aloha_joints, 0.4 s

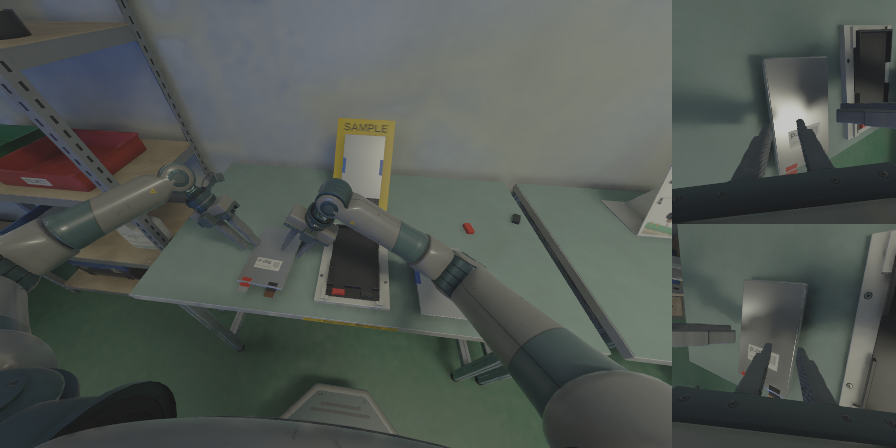R joints 52 4 -62 102 -123 87 85, 514 190 73, 3 50 -87, -7 -86 -50, 39. L joints 47 64 -52 106 -82 79 31, 524 327 70, -4 -48 -87, -3 -87 49, 40. Torso joints 749. Base. Camera 134 13 623, 67 8 -74, 12 -99 0
[0.828, 1.125, -0.902, 1.845, -1.423, 1.376, 0.537, 0.32, 0.915, 0.070, -1.087, 1.780, -2.145, 1.514, 1.480, 0.31, 0.749, 0.000, 0.000, 0.000]

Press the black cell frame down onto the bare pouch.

[0.774, 1.110, -0.913, 1.812, -1.441, 1.324, 0.451, 0.32, 0.872, 0.069, -1.121, 1.743, -2.198, 1.457, 1.454, 0.31, 0.749, 0.000, 0.000, 0.000]
